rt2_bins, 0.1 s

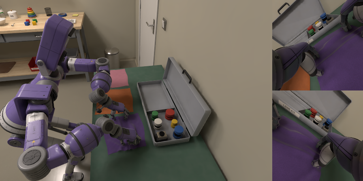R 510 -340 816, 3 0 -100, 100 0 3, 50, tips 14 14 124, 24 79 125, 6 80 125, -10 40 66. L 475 -160 816, 4 0 -100, -100 0 -3, 49, tips 15 -15 124, 24 -79 125, 6 -79 125, -10 -40 66. Base. Camera 456 -856 1613, 13 76 -64, 99 -17 0

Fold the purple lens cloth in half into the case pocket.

0 128 128 128 128 128 128 137 128 131 128 128 125 128 128 125 128 128 128 128 128 128 128 128 128 128 136 128 124 128 128 131 128 128 130 128 128 128 128 128 128 128
